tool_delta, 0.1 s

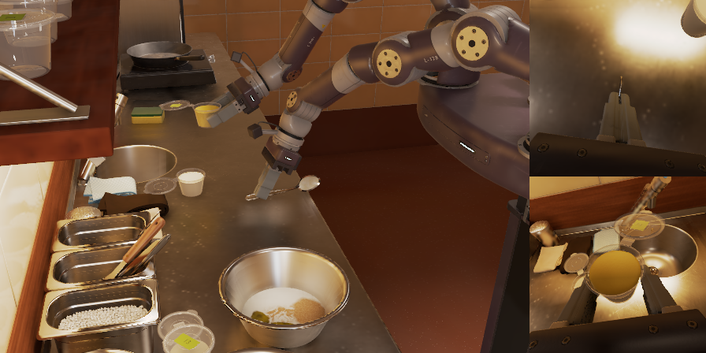R -135 522 1343, -84 49 -25, -28 1 96, 57. L -9 643 1176, -43 89 -17, -25 6 97, 1. Camera 676, 0 46 89, 100 0 0

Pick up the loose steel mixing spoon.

R500500500500500500494 L515474506507502514502
